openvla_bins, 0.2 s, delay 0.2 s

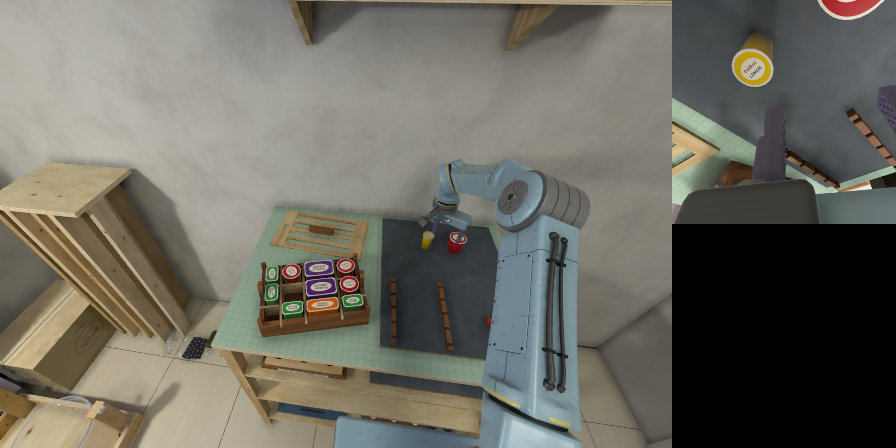R 314 18 895, 0 74 68, 79 41 -45, 64. Camera 739, 0 -73 -68

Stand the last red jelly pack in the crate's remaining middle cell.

137 126 129 128 127 128 225
